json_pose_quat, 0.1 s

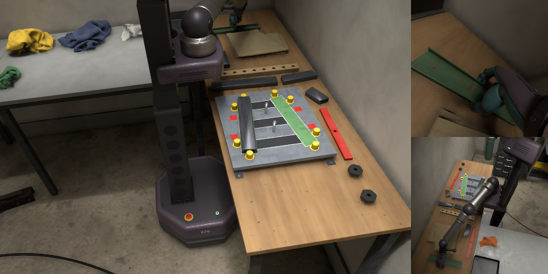R 338 711 856, 0 0 -100, 0 100 0, 54, tips 15 12 124, 23 81 125, 6 81 125, -10 40 65, -21 39 59. Base. Camera -30 -1179 1804, 5 72 -70, 99 -13 -6
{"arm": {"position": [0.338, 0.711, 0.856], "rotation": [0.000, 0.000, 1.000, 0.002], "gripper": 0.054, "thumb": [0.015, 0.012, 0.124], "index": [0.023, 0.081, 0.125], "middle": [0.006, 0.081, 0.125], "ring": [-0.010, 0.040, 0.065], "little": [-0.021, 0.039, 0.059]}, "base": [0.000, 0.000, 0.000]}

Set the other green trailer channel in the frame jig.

{"arm": {"position": [0.338, 0.712, 0.859], "gripper": 0.038, "thumb": [0.019, 0.056, 0.112], "index": [0.021, 0.059, 0.121], "middle": [0.005, 0.061, 0.119], "ring": [-0.010, 0.040, 0.063], "little": [-0.020, 0.040, 0.056]}}
